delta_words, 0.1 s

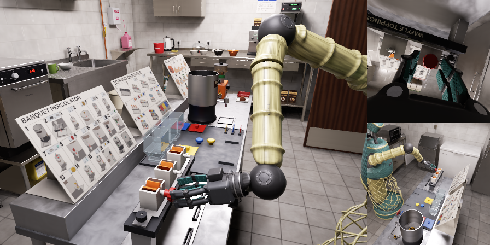R -4 441 571, -90 35 27, -29 0 -96, 52. Base. Camera 614, 0 38 93, 100 0 0

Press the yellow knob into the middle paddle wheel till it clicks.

R right 28 up 5 away 12 tipright 2 B500500500
